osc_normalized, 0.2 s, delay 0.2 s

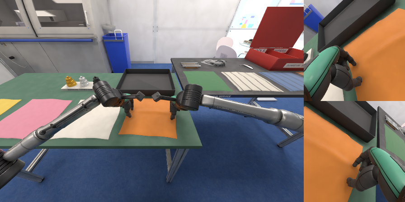R 526 -98 15, 2 6 -100, 100 -8 1, 20, tips 14 23 124, 15 71 125, 6 43 74, -10 40 66, -22 39 59. L 541 106 15, 1 -6 -100, -100 7 -1, 20, tips 15 -23 124, 15 -71 125, 6 -43 74, -10 -40 66, -21 -39 60. Base. Head 0 28. Camera 189 0 394, 75 0 -66, 0 -100 0

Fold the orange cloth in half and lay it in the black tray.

[0.005, 0.000, 0.006, 0.002, 0.009, 0.001, 0.56, 0.000, 0.000, 0.000, 0.008, 0.004, 0.000, 0.000, 0.000, 0.000, 0.000, 0.000, 0.000, 0.000, 0.000, 0.000, 0.000, 0.000, 0.000, 0.000, 0.008, -0.001, 0.89, 0.001, -0.031, -0.006, 0.007, 0.033, -0.010, 0.000, 0.000, -0.013, 0.000, 0.000, -0.017, 0.004, 0.000, -0.017, 0.000, 0.000, 0.000, 0.000, 0.000]
